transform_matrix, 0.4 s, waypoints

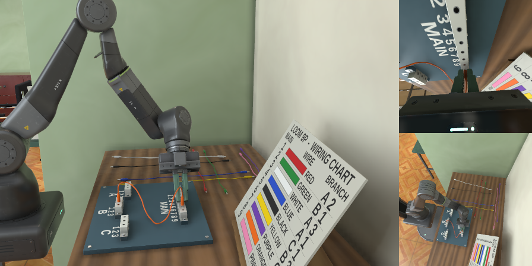R 522 -98 62, 0 -59 -81, 100 -1 0, 8. Base. Camera 428 -1018 479, 15 96 -25, 99 -16 -1
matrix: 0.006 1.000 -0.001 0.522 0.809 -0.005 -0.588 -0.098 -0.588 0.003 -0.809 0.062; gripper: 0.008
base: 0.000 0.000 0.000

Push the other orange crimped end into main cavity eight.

matrix: 0.003 1.000 -0.005 0.522 0.818 -0.005 -0.575 -0.098 -0.576 -0.002 -0.818 0.056; gripper: 0.019
